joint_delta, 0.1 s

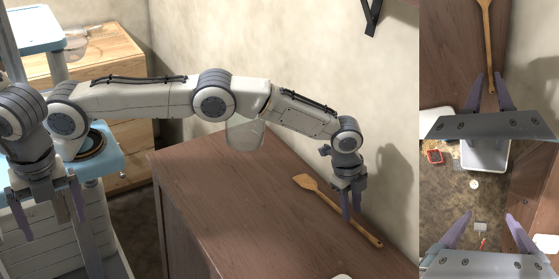R joints -45 14 107 0 59 45, 550 87 249, 0 0 -100, 0 100 0, 80. L joints 57 73 40 1 52 -53, 652 743 47, 16 21 -97, -9 98 19, 25. Torso joints 703. Camera 1106 104 825, -70 36 -62, 46 89 0

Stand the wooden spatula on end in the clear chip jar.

L506489517502495493500
